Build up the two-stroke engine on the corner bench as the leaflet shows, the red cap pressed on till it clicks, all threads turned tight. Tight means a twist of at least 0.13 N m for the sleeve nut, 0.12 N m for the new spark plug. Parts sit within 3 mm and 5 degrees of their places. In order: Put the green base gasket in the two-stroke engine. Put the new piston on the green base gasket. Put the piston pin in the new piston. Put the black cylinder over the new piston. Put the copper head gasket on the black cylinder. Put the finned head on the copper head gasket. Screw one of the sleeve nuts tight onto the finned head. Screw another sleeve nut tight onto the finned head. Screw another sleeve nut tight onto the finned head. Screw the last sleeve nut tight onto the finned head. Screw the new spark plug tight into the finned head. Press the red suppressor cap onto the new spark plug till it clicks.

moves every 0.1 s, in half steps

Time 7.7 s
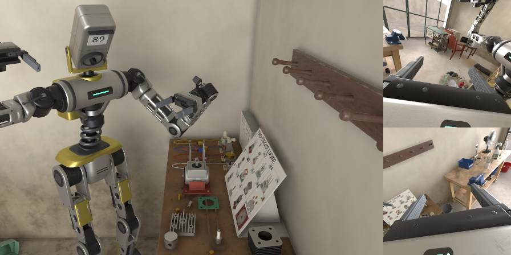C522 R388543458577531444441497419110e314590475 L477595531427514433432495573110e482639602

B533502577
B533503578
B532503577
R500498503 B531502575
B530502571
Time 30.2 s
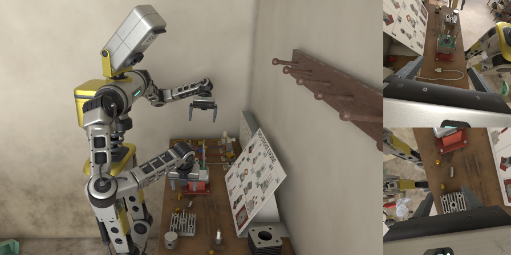C522 R490670512500593538600502495069e431630453 L511642626488564424401500516110e452631683

R468536392466504502500
R469534396467504501500
R471532400467502501500
R473526412473502501500
R479522429479502501500
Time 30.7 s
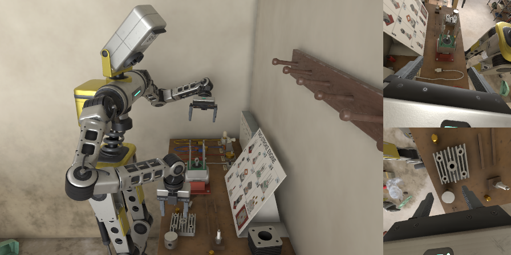C522 R482679485500600509600501492069e420617445 L511642626488564424401500516110e452631683

R484516449483502500500
R489510466489502500500
R495504483494500500500
hold
hold
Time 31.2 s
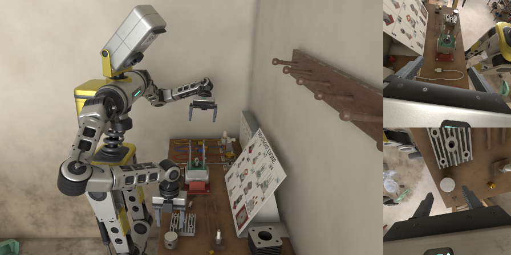C522 R480682476500600500600500491069e417613443 L511642626488564424401500516110e452631683

hold
hold
R501520501500502500500
R501540501
R500550500
R500550500
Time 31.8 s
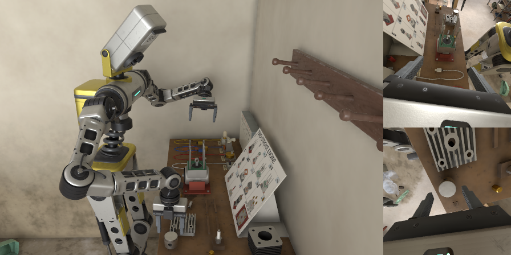C522 R480690477500600500599500490069e417617445 L511642626488564424401500516110e452631683

R500540500
R500528500
R500514500
R500504500
hold
hold
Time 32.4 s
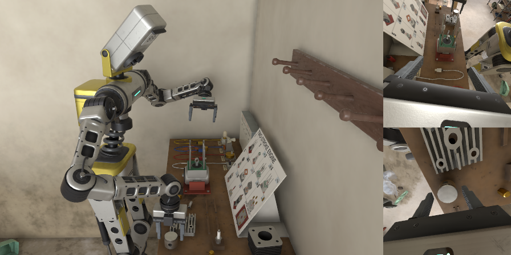C522 R480695477500600500599500490069e418620446 L511642626488564424401500516110e452631683

R500500500500500500467
hold
hold
hold
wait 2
R501488501
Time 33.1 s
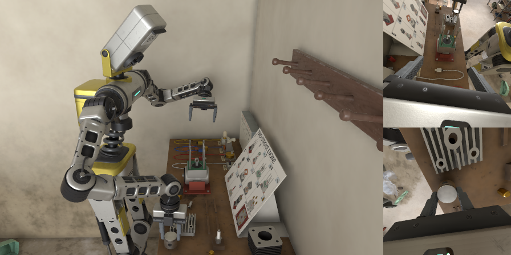C522 R480695477500600500599500490045e418620446 L511642626488564424401500516110e452631683

R501468501
R504446513
R509432536
R516428563500498500500
R520430581500496500500
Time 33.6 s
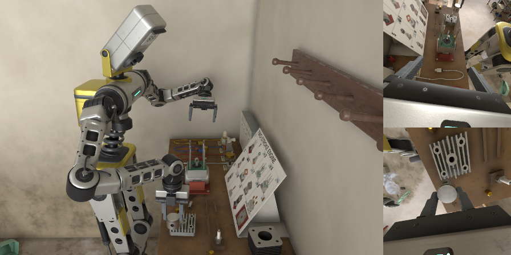C522 R482679487500600500600500491045e421619446 L511642626488564424401500516110e452631683

R524430588
R524430591500498500500
R524432591500496500500e597516534
R524432591e610482527
R524430591501498501500e617462529
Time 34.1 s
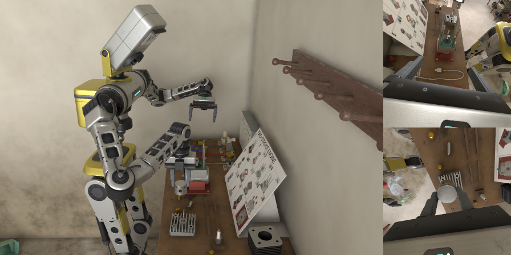C522 R489660512500600500600500494045e445626455 L511642626488564425401500516110e452631683

R524430591501496501500e615450536
R524430591e611434543
R524430591501498499500e604418550
R525432592501496499500e594406554
R525436595e584398564
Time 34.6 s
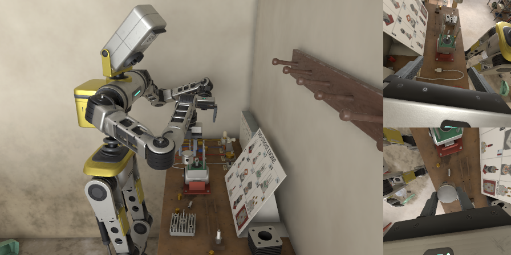C522 R495641537500600499600500497045e475606468 L511642626488564425401500516110e452631683

R525444598500496500500e571396573
R526454602e559416585
R529472608501498499500
R531492612503496500500
R528514601
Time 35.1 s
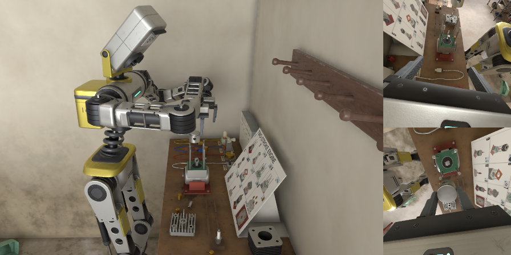C522 R502634566499600499600501500045e490589493 L511642626488564424401500516110e452631683

R523540584501498499500
R515558555
R508568526501498499500
R503572506
R501570499
